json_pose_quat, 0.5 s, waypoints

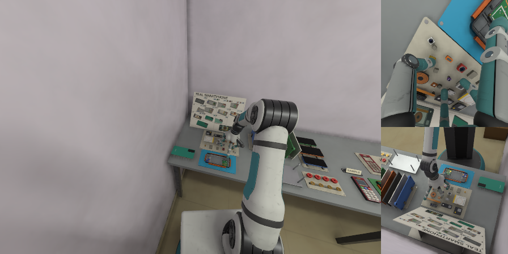R 619 -114 27, 7 11 -99, 52 84 14, 71, tips 0 -43 146, 111 -36 131, 26 35 147, -26 36 147, -113 -37 129. Base. Camera 25 183 780, 73 -2 -69, -3 -100 0
{"arm": {"position": [0.619, -0.114, 0.027], "rotation": [0.020, 0.274, 0.959, 0.066], "gripper": 0.071, "thumb": [0.000, -0.043, 0.146], "index": [0.111, -0.036, 0.131], "middle": [0.026, 0.035, 0.147], "ring": [-0.026, 0.036, 0.147], "little": [-0.113, -0.037, 0.129]}, "base": [0.000, 0.000, 0.000]}

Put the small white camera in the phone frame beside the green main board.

{"arm": {"position": [0.614, -0.125, 0.029], "rotation": [0.019, 0.274, 0.959, 0.067], "gripper": 0.073, "thumb": [0.000, -0.046, 0.147], "index": [0.113, -0.037, 0.129], "ring": [-0.026, 0.035, 0.147], "little": [-0.113, -0.037, 0.128]}}
